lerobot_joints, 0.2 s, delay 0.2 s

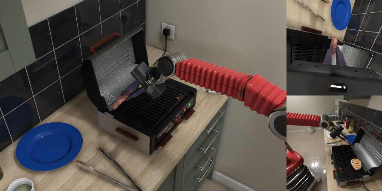R joints -38 27 71 14 41 68, 621 529 1142, 42 54 -73, 44 58 68, 14. Camera -361 632 1943, 76 -13 -63, -17 -98 -1
{"j1.pos": -38.2, "j2.pos": 26.9, "j3.pos": 70.7, "j4.pos": 14.2, "j5.pos": 41.3, "j6.pos": 68.4, "grip.pos": 11}

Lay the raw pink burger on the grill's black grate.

{"j1.pos": -30.4, "j2.pos": 26.8, "j3.pos": 73.3, "j4.pos": 20.9, "j5.pos": 41.1, "j6.pos": 58.0, "grip.pos": 10}
